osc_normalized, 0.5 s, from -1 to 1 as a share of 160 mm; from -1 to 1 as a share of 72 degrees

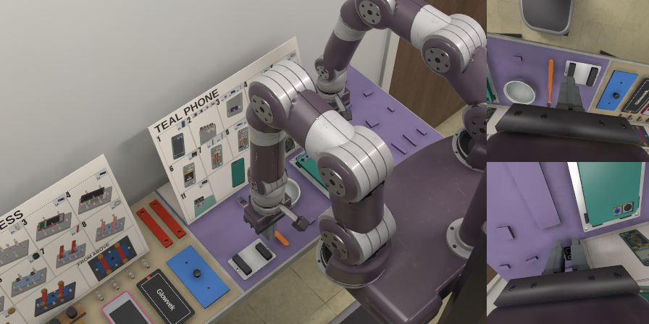R 455 -143 39, 0 0 -100, 13 99 0, 17. L 286 200 92, 0 0 -100, 1 100 0, 0. Base. Camera -296 679 1401, 48 -35 -81, -63 -77 -4

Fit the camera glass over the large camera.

[-0.326, 0.362, 0.100, -0.003, 0.003, -0.598, 0.72, -0.002, 0.001, 0.000, 0.000, 0.000, 0.000, 1.00, 0.000, 0.000, 0.000]
